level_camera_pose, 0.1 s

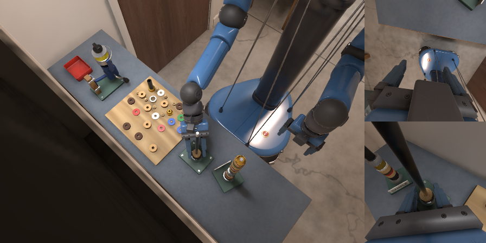R 16 822 224, 8 67 -74, -99 0 -10, 42. L 349 767 248, 0 100 0, -72 0 70, 94. Base. Camera 892, -4 92 39, 100 5 0
R504706306508567426401500490042 L587692312500600500428500570094 B500500500

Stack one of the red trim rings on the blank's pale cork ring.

R503705310507567426401500490042
